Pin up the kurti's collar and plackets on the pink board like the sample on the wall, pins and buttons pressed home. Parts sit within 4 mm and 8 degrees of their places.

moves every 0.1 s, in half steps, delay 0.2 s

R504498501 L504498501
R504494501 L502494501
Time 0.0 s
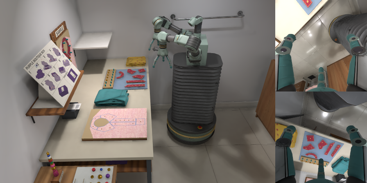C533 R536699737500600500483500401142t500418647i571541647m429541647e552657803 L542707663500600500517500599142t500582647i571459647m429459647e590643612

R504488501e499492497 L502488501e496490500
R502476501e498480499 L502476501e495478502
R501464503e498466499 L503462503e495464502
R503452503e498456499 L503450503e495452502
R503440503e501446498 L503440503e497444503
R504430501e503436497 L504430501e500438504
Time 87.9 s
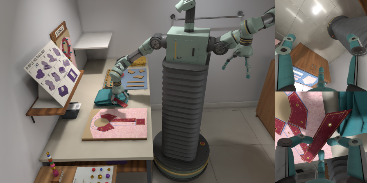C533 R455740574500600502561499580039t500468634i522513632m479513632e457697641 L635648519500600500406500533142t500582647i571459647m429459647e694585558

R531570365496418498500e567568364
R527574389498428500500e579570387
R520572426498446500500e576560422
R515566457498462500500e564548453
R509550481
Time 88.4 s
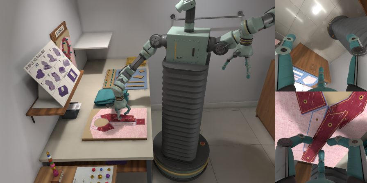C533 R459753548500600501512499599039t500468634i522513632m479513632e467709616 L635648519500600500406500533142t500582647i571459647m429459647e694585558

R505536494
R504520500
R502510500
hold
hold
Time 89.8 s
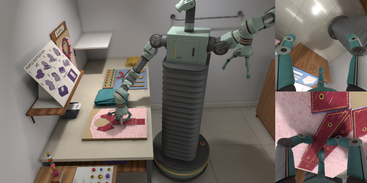C533 R460761546500600500503500600039t500468634i522513632m479513632e473713614 L635648519500600500406500533142t500582647i571459647m429459647e694585558

R500500502
R500502502t500504498
R500500502t500503499i500499500m500499500
R500496502t500500501i505502503m495502503
R500492502t500498501i508504504m491504504
Ri509504504m491504504
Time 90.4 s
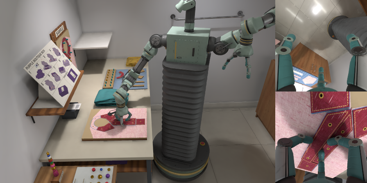C533 R461761546500600500503500600040t500468634i522513632m479514632e473713614 L635648519500600500406500533142t500582647i571459647m429459647e694585558

R500492502i505503502
Ri502501501m498501501
R500486502
R500476504t500502499i497498496m503498496
R499456510500504500500i498499499m502499499
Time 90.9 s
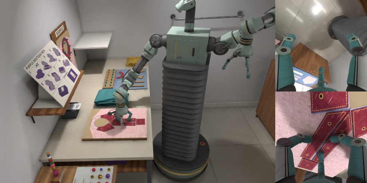C533 R460760546500600500503500600054t500466635i530518636m470518636e473713614 L635648519500600500406500533142t500582647i571459647m429459647e694585558

R498440522500508500500t500505498i495497499m505497499
R490428551500518500500t500501500i499499500m501500500e447462542
R484424582500526500500t500501500i497498498m503498498e436450573
R477424616500534500500i497498498m503498498e429436610
R473424641500540500500t500499499i501501499m499500499e431420636
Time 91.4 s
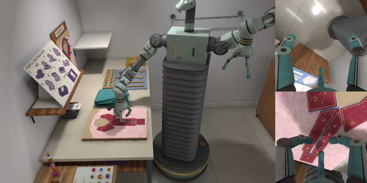C533 R459749552500600500510500599045t500469634i526515634m474515634e465707620 L635648519500600500406500533142t500582647i571459647m429459647e694585558

R471436657500542498500t500500499e444416655
R471448665502544498500e467420665
R472468669502544498500e497436665
R470480669502544500500e527456662
R469490669502542500500e555476656
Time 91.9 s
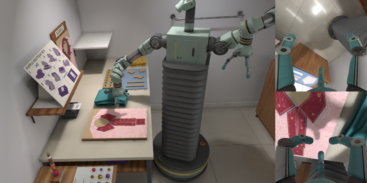C533 R454738581500600499538500592046t500469633i527516633m473515633e456693651 L635648520500600500406500533142t500582647i571459647m429459647e694585558

R468494673502544500500e578490648
R472496677502544500500e595500639
R474498681502544502500e609504628
R483498682502544502500e620506617
R489500683502546502500e625504602
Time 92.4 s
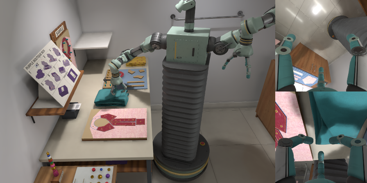C533 R448737615501600499563500577046t500469633i527516633m473515633e471691680 L635648519500600500406500533142t500582647i571459647m429459647e694585558

R497498683502546500500e628502590
R503500684502546500500e627502576
R507498682502544500500e621502562
R507500682502544500500e614500551
R506502680502544500500e603502536
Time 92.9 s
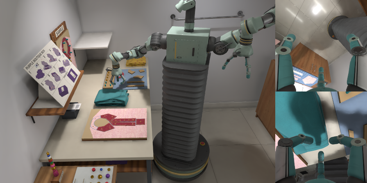C533 R446737650501600499584500554046t500469633i527516633m473515633e496692698 L635648519500600500406500533142t500582647i571459647m429459647e694585558

R506506680502544500500e592508523
R508516680502546502500
R508524678502546502500
R508536674502546500500e543526490
R508544672502544500500e523530482
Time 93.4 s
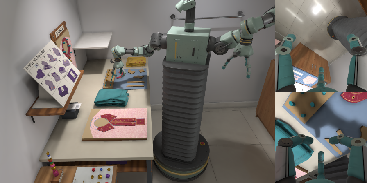C533 R447739685500600499596500526046t500469633i527516633m473515633e514694703 L635648520500600500406500533142t500582647i571459647m429459647e694585558

R507554666502544500500e504534476
R507560658502542500500
R505562640502538500500
R505562618502532500500
R503556586502524502500
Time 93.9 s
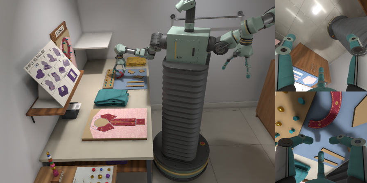C533 R449749718501600499600499497046t500469633i527516633m473515633e515698699 L635648520500600500406500533142t500582647i571459647m429459647e694585558

R501550556
R498534530
hold
hold
hold
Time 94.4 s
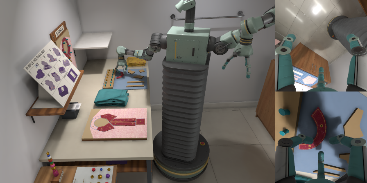C533 R449758730500600500599500486046t500469633i527516633m473515633e511699698 L635648520500600500406500533142t500582647i571459647m429459647e694585558

hold
hold
hold
R500498498
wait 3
R502516496i499499500m501500500e495512488
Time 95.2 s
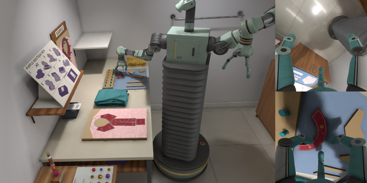C533 R449758730500600500599500486046t500469633i527516633m473515633e511699698 L635648520500600500406500533142t500582647i571459647m429459647e694585558

R501530492t500501500i497498499m504498499
R501538492i499500500m501500500
R502534496t500501499i497498499m503498499
R502522498t500501500i497498500m503498500
Rt500507500i496497500m504498500
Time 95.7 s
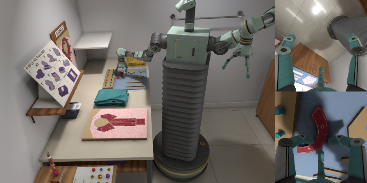C533 R449763729500600500599500486043t500470633i525515632m475515633e510701696 L635648520500600500406500533142t500582647i571459647m429459647e694585558

Rt500506500i496498500m504498500
Rt500505500i496498500m504498500
Rt500499500i499500500m501499500
Rt500501499i497498498m503498498
Rt500502498i496497497m504497497
R500498502t500504498i496497498m504497498
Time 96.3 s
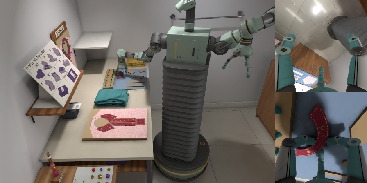C533 R449765729500600500599500486033t500474633i521512633m479512633e510702695 L635648520500600500406500533142t500582647i571459647m429459647e694585558

R500490502
R500482502
R500480500i498497499
hold
hold
hold
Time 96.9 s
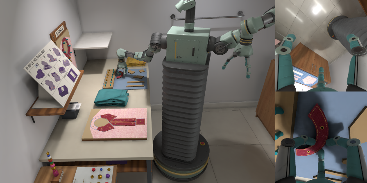C533 R449763729500600500599500486030t500475632i519512632m481512632e511701695 L635648520500600500406500533142t500582647i571459647m429459647e694585558

hold
R500482498
R497462492500502500500
R494440474500514500500
R488428451500530498500i498497499m501496499e507494507
R479426415500548498500
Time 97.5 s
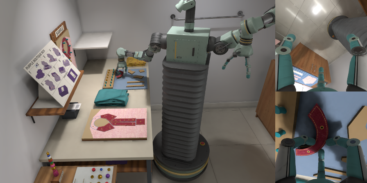C533 R449760728500600500599500486030t500475632i519511632m481512632e512700697 L635648520500600500406500533142t500582647i571459647m429459647e694585558

R471428386500560498500
R465434362500570498500
R462438351498574498500e476466520
R459446345498578496500e460456521
R459454341498578496500e443450519
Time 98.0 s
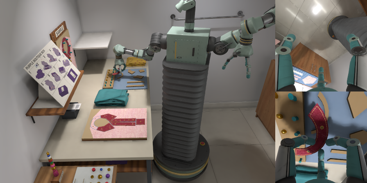C533 R444747712500600501590500457030t500475633i519511632m481511632e512699698 L635648520500600500406500533142t500582647i571459647m429459647e694585558

R459464337498580496500i499496499e429448514
R459472335498580496500e416452503
R459480335496580496500e407460487
R459486335496580498500e400466474
R459492335498578498500e395470462
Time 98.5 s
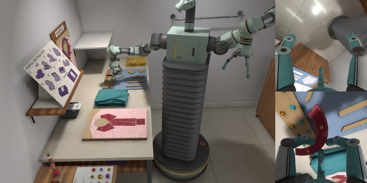C533 R435738678502600500552499415030t500474633i519511632m481511632e497688701 L635648520500600500406500533142t500582647i571459647m429459647e694585558

R459496335498578498500e392474449
R459498335498578498500e389474439
R459496337496580498500e390474429
R459496337496580500500e391472418
R459496337496580500500e392468408
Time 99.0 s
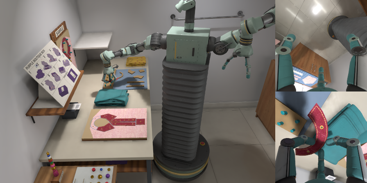C533 R427737648503600498507497400030t500474633i519511632m481511632e480684694 L635648519500600500406500533142t500582647i571459647m429459647e694585558

R459496337498578500500e393462398
R459496339498578500500e399456390
R464496348498572500500
R467494362496566500500
R470494376496560502500
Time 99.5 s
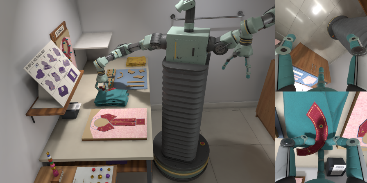C533 R418738612501600495451496413030t500474633i519510632m481511632e454675671 L635648519500600500406500533142t500582647i571459647m429459647e694585558

R471496392496554502500e452474406
R472498402496550502500e471508408
R475502408496548502500e490554404
R474510396498552502500e508592381
R472524378498558500500e518602354
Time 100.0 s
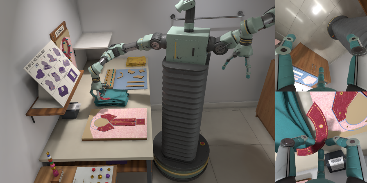C533 R412738590498600494423495436030t500474633i519510632m481511632e446669656 L635648519500600500406500533142t500582647i571459647m429459647e694585558

R471538362498564500500e524592327
R468552354498568502500
R473564366498568504500
R477570387498562504500
R485568419498550504500
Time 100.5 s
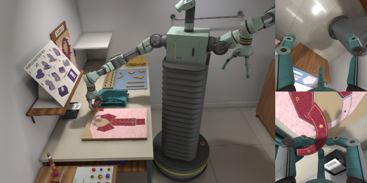C533 R405745564496600495403495476030t500474633i519510632m481511632e450687621 L635648519500600500406500533142t500582647i571459647m429459647e694585558

R492564452498536504500
R496552478498522502500
R500538494
R500522498
R500512502
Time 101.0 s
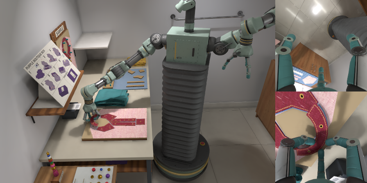C533 R402757551493600496400493504030t500474633i519510632m481511632e454689604 L635648519500600500406500533142t500582647i571459647m429459647e694585559

hold
hold
R504498502
hold
hold
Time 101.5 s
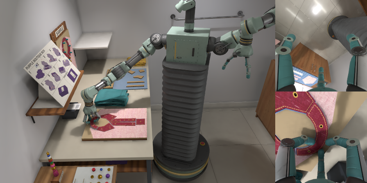C533 R402761550493600495400493506030t500474633i519510632m481511632e455689602 L635648519500600500406500533142t500582647i571459647m429459647e694585558

hold
hold
hold
R504496504
R504494504
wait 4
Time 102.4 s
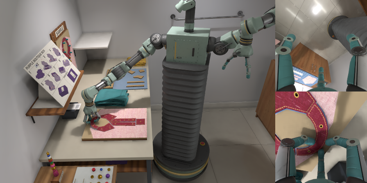C533 R402760550493600495400493506030t500474633i519510632m481511632e455690603 L635648519500600500406500533142t500582647i571459647m429459647e694585558

R502500504502506498500
R500502506502510498500
R500504506
R500504506502506498500i500498499m500498499
Rt500501500i500499500m500499500
Rt500499500i501500500m499500500
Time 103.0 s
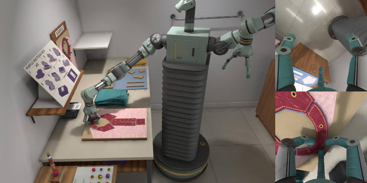C533 R402761551494600497401494510030t500474633i519510632m481511632e455689602 L635648519500600500406500533142t500582647i571459647m429459647e694585558

Rt500497500i502501500m498501500
Rt500496500i503502500m497502500
Rt500495500i504502500m496502500
Ri506504500m494503500
hold
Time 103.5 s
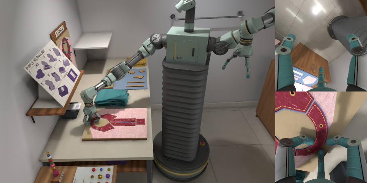C533 R402762551495600497401495511037t500470633i522512632m478513632e455689601 L635648519500600500406500533142t500582647i571459647m429459647e694585558

R502494502m496502501
R502486502
R502474502t500501500
R502454502
R504442502
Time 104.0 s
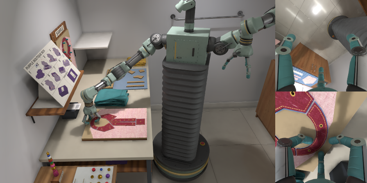C533 R402761551495600497401495511046t500468632i526515632m473515633e455689601 L635648519500600500406500533142t500582647i571459647m429459647e694585558

R504450502
R502468504
hold
hold
hold
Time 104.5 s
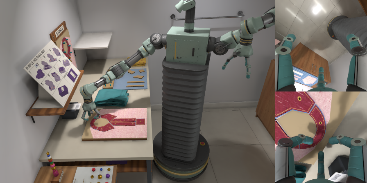C533 R402753551494600497401495511046t500469632i527515632m473515633e453688604 L635648519500600500406500533142t500582647i571459647m429459647e694585558

hold
B498498504
B492493516
B484485534
B476478550
B470472562
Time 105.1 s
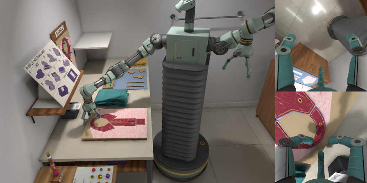C533 R403753548495600497400495508046t500469632i527515632m473515633e452688603 L637649522500600501405500531142t500582647i571459647m429459647e695585567

B467468568
B467467570
B469470565
B474475556
B481482541
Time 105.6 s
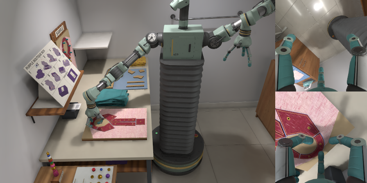C533 R413752530495600495401495486046t500469632i527515632m473515633e450688592 L647648558500600500400500509142t500582647i571459647m429459647e694585614

B490490524
R504496499499500502500
hold
R504496501
hold
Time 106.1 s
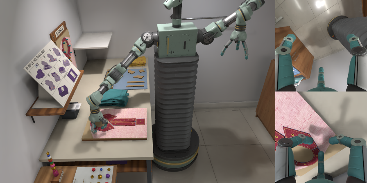C533 R420753521496600495403495475046t500469632i527515632m473515633e450688588 L649648572500600500400500498142t500582647i571459647m429459647e691585629

hold
hold
hold
hold
R504496499
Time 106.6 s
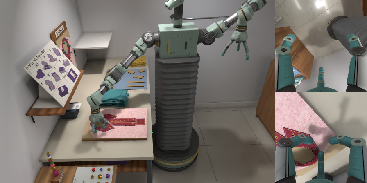C533 R420753521496600495403494476046t500469632i527515632m473515633e449688589 L649648572500600500400500498142t500582647i571459647m429459647e691585629

hold
hold
hold
hold
R501490519t500507500i496498500m505498500
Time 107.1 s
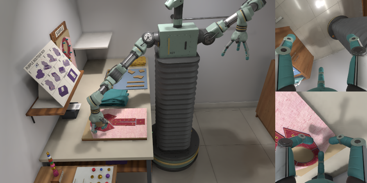C533 R420753520496600495403494476046t500469632i527515632m473515633e449688589 L649648572500600500400500498142t500582647i571459647m429459647e691585629

R500482537500498500500t500509500
R499474564502496501500t500506500i496498500m505497500
R498464589503492503500t500503500i496498500m504497500
R496456615505488504500t500502500i496498500m504497500
R497450636505486504500t500499500i499499500m501499499
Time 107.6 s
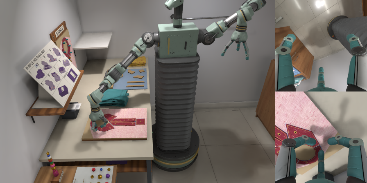C533 R420751526495600495404494474034t500477632i523513632m478513633e444690598 L649648572500600500400500498142t500582647i571459647m429459647e691585629

R495450648507486504500t500501499i496498498m504498498
R497452651507486504500t500499500i499499500m501499500e429434642
R500458648507486504500t500502499i497498499m504498499e449446635
R502464642508484502500t500499501i501500501m500500501e478482629
R500470646507484504500t500501501i500500501m499501501e503514630
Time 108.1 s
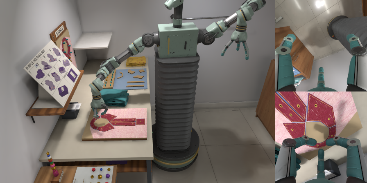C533 R418742553492600498406492466027t500478632i519511632m482510632e430681627 L649648572500600500400500498142t500582647i571459647m429459647e691585629

R496476655507486504500e519526638
R492480666507486506500e529524647
R490486674507486506500e540522653
R491492678507484506500e553522652
R491496678507484506500e570530649
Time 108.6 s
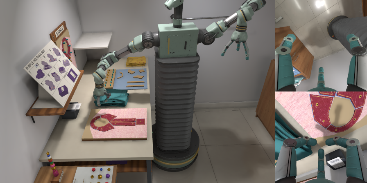C533 R418738578490599500410491456027t500479633i519511633m482511633e431684648 L649648572500600500400500498142t500582647i571459647m429459647e691585629

R493496679506484508500e587534641
R494496677506486508500e599534634
R496496677508486508500e608530624
R498498676508486508500e615526614
R500498675506484508500e624526604
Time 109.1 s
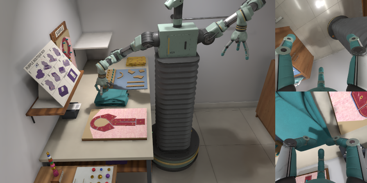C533 R417737616485599502417489446027t500479633i519511633m482511633e450692683 L649648572500600500400500498142t500582647i571459647m429459647e691585629

R505498674506484508500e632526593
R509498675506484508500e635524580
R513498674506484508500e637522566
R515500675506484508500e637520553
R517502675506484508500e630520539
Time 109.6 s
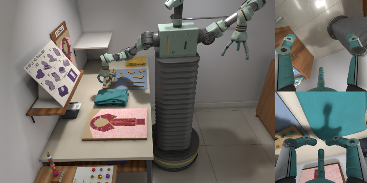C533 R417737650479598504424486437027t500479633i519511633m482511633e476697701 L649648572500600500400500498142t500582647i571459647m429459647e691585629

R518506673504484507500e623518529
R518508673504484507500e611514519
R518512673504484507500e596510513
R518516673506482508500e583506507
R516522671506482508500e567504504
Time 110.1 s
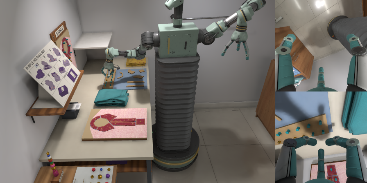C533 R419737681475597504431485429027t500479633i519511633m482511633e495700706 L650648572500600500400500498142t500582647i571459647m429459647e691585629

R516526671504482509500e553502503
R517530669504484509500e536498504
R517534669504484509500e521494506
R515536666504484509500e506490508
R514538662504484507500e488486511
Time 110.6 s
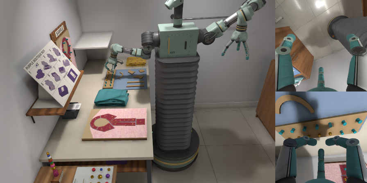C533 R423742718469595502441482421027t500479633i519511633m482511633e509700708 L650648572500600500400500498142t500582647i571459647m429459647e691585629

R514542649504484507500e476484512
R512546626504486507500e466486509
R508550598
R503552563503494503500
R501546534
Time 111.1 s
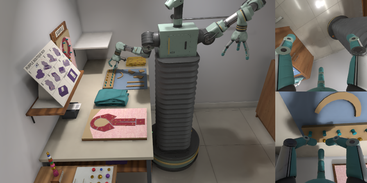C533 R425750746464593500450481416027t500479633i519511633m482511633e507697710 L650648572500600500400500498142t500582647i571459647m429459647e691585629

hold
R499514504
hold
hold
hold
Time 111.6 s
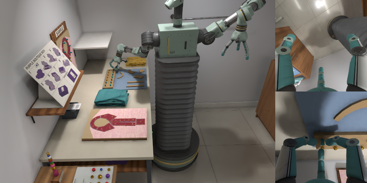C533 R426758754463593500452481414027t500479633i519511633m482511633e502697710 L650648572500600500400500498142t500582647i571459647m429459647e691585629

hold
hold
R499498498
R497500495
hold
R497500497
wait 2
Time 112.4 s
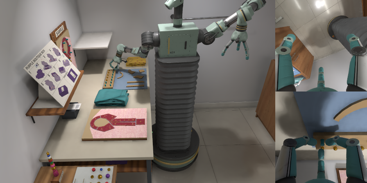C533 R426758754463593501452481414027t500479633i519511633m482511633e502697709 L650648572500600500400500498142t500582647i571459647m429459647e691585629

hold
R498500499
R488508497
R479518494
R477524493
R483522495t500504500i496498500m504498500
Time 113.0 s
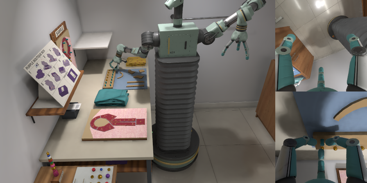C533 R425759754463593501452481414027t500479633i519511633m482511633e500697709 L650648572500600500400500498142t500582647i571459647m429459647e691585629

R490514499t500505500i491495500m509495500
Rt500505500i496497500m505497500
R500502500t500504500i495497500m505497500
Rt500504500i497498500
Rt500504500
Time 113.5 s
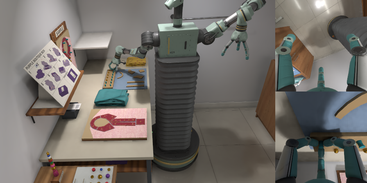C533 R422762753463593501452481414014t500484633i513507633m488507633e497698708 L650648572500600500400500498142t500582647i571459647m429459647e691585629

Rt500500499i498499498m502499498
Rt500502498i495497496m505497496
Rt500504496i493495494m508495494
Rm506496495
R498498499m506497496
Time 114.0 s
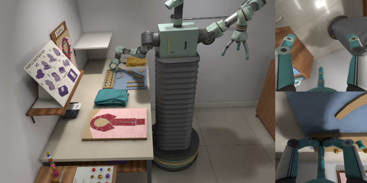C533 R422762753463593501452481414010t500486632i511507633m490506632e497698708 L650648572500600500400500498142t500582647i571459647m429459647e691585629

R498492499m505497497
R498484499499500502500
R498476501500500506500
R498472499499500510500
R500476500
